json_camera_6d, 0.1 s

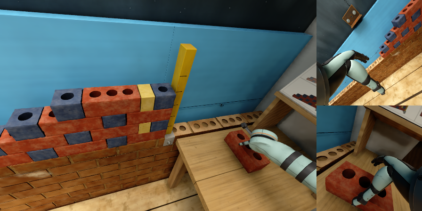R 444 174 689, -9 41 91, 97 -16 17, 81, tips 13 -20 98, 18 99 98, 3 99 99. L -490 120 -56, -13 74 66, 35 66 -67, 81, tips 13 10 103, 18 -89 104, 3 -90 105. Base. Head -22 23. Camera 1190, 13 -74 -66
{"right": {"position": [0.444, 0.174, 0.689], "rotation": [-0.219, -0.896, 0.386, 0.971, -0.163, 0.174], "gripper": 0.081, "thumb": [0.013, -0.020, 0.098], "index": [0.018, 0.099, 0.098], "middle": [0.003, 0.099, 0.099]}, "left": {"position": [-0.490, 0.120, -0.056], "rotation": [0.926, -0.143, 0.348, 0.352, 0.659, -0.665], "gripper": 0.081, "thumb": [0.013, 0.010, 0.103], "index": [0.018, -0.089, 0.104], "middle": [0.003, -0.090, 0.105]}, "base": [0.000, 0.000, 0.000], "head": [-0.385, 0.402]}

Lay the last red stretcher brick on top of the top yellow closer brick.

{"right": {"position": [0.443, 0.179, 0.693], "rotation": [-0.219, -0.896, 0.386, 0.971, -0.163, 0.174], "gripper": 0.081, "thumb": [0.013, -0.020, 0.098], "index": [0.018, 0.098, 0.098], "middle": [0.003, 0.099, 0.099]}, "left": {"position": [-0.490, 0.120, -0.056], "rotation": [0.927, -0.143, 0.348, 0.352, 0.658, -0.666], "gripper": 0.081, "thumb": [0.013, 0.010, 0.103], "index": [0.018, -0.089, 0.104], "middle": [0.003, -0.090, 0.105]}, "base": [0.000, 0.000, 0.000], "head": [-0.385, 0.402]}
